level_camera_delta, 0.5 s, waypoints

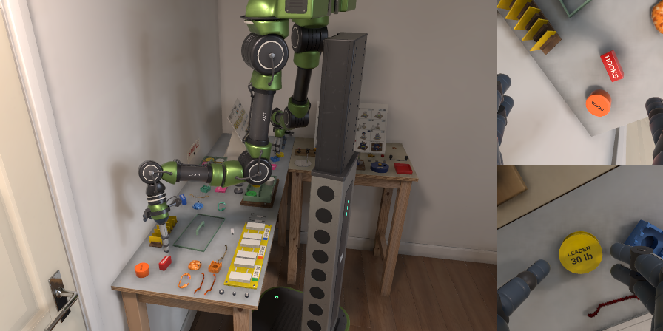R 179 852 2048, 0 100 0, -51 0 -86, 59, tips 0 -39 145, 12 37 147, -12 38 147. L -320 749 1070, -20 94 28, 55 34 -77, 126, tips 0 75 145, 12 -74 147, -12 -74 147. Base. Camera 893, 0 42 91, 100 1 0

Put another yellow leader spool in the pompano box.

R500524500501499500501t500500500i500500500m500501500 L500500500 B499500500
